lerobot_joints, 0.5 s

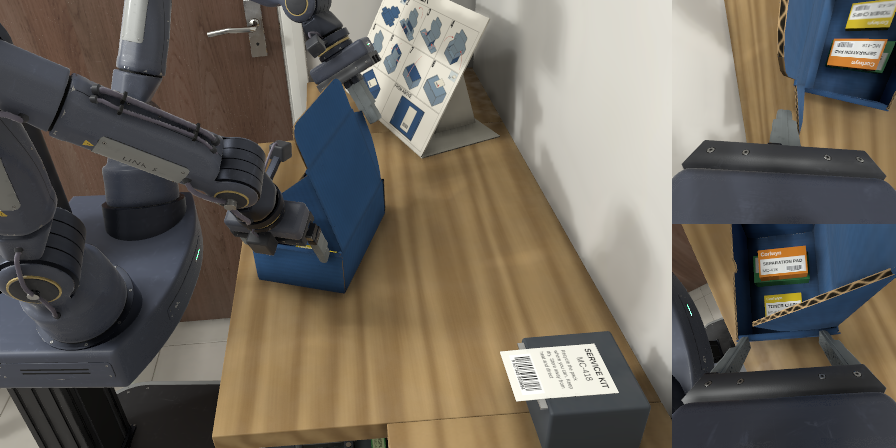R joints -9 13 -3 120 12 40 -79, 393 -110 932, 13 47 -88, 96 -27 0, 100. L joints 13 15 27 101 -17 40 -85, 521 142 1029, 46 -32 -83, -84 13 -52, 0. Torso joints 452. Base. Camera 563 -882 1507, -10 82 -56, 99 6 -8
{"right_j1.pos": -8.7, "right_j2.pos": 12.5, "right_j3.pos": -3.3, "right_j4.pos": 119.6, "right_j5.pos": 12.2, "right_j6.pos": 40.2, "right_j7.pos": -79.0, "right_grip.pos": 91, "left_j1.pos": 12.5, "left_j2.pos": 14.6, "left_j3.pos": 26.7, "left_j4.pos": 100.7, "left_j5.pos": -17.4, "left_j6.pos": 39.9, "left_j7.pos": -85.1, "left_grip.pos": 0, "t1.pos": 452.4, "forward.pos": 0.0, "left.pos": 0.0, "turn_left.pos": 0.0}

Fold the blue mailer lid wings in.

{"right_j1.pos": -9.1, "right_j2.pos": 13.4, "right_j3.pos": -3.6, "right_j4.pos": 119.8, "right_j5.pos": 11.4, "right_j6.pos": 39.4, "right_j7.pos": -78.3, "right_grip.pos": 91, "left_j1.pos": 4.2, "left_j2.pos": 11.6, "left_j3.pos": 27.3, "left_j4.pos": 107.9, "left_j5.pos": -23.4, "left_j6.pos": 37.9, "left_j7.pos": -70.7, "left_grip.pos": 0, "t1.pos": 451.5, "forward.pos": 0.0, "left.pos": 0.2, "turn_left.pos": 0.0}
